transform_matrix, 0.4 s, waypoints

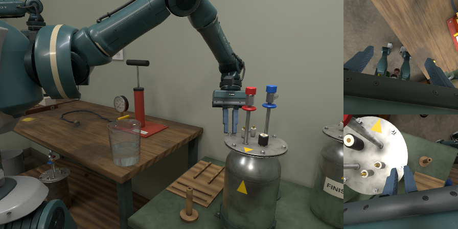R 83 -663 982, -43 10 -90, 21 98 1, 14. L 484 27 1175, 0 0 -100, 0 -100 0, 110. Base. Camera -553 -409 1231, 95 -11 -29, -11 -99 0
right matrix: -0.878 0.206 -0.432 0.083 0.179 0.978 0.102 -0.663 0.444 0.012 -0.896 0.982; gripper: 0.014
left matrix: 1.000 0.000 0.000 0.484 0.000 -1.000 0.000 0.027 0.000 0.000 -1.000 1.175; gripper: 0.110
base: 0.000 0.000 0.000

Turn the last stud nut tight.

right matrix: -0.879 0.205 -0.430 0.062 0.181 0.979 0.097 -0.654 0.441 0.007 -0.897 0.983
